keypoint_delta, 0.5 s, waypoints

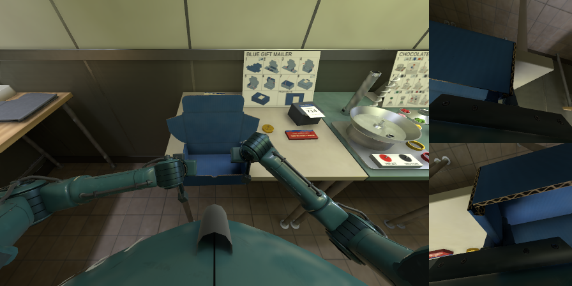R 110 488 383, -2 88 47, -100 -1 -4, 9. L -115 475 348, -2 75 66, -100 0 -3, 9. Base. Head 0 46. Camera 516, 0 72 70, 100 0 0

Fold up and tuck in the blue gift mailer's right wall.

R502513501494501500503500500 L497501500510500501495500500 B500500500
